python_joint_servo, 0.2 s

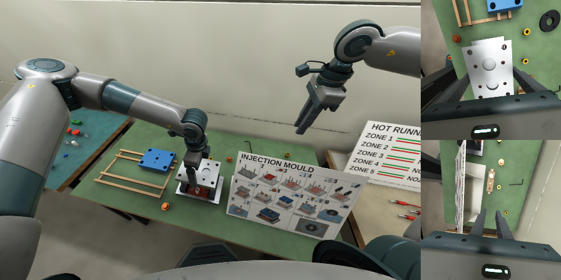R joints 118 67 -103 122 -74 95 -15, 472 -364 1197, 0 0 -100, 94 -33 0, 28. L joints 98 16 -108 123 -92 73 -4, 437 8 1018, 0 0 -100, 94 -34 0, 120. Torso joints 817. Base. Camera 135 -10 1540, 67 -6 -74, -10 -100 0
right.servo_j([2.064, 1.163, -1.799, 2.138, -1.293, 1.653, -0.269])
right.gripper.move(0.028)
left.servo_j([1.708, 0.279, -1.883, 2.141, -1.611, 1.272, -0.065])
left.gripper.move(0.120)
torso.move(0.817)
base.move(0.000, 0.000, 0.000)

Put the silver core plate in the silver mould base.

right.servo_j([2.064, 1.163, -1.799, 2.139, -1.293, 1.653, -0.269])
left.servo_j([1.697, 0.277, -1.890, 2.138, -1.625, 1.269, -0.064])
left.gripper.move(0.110)
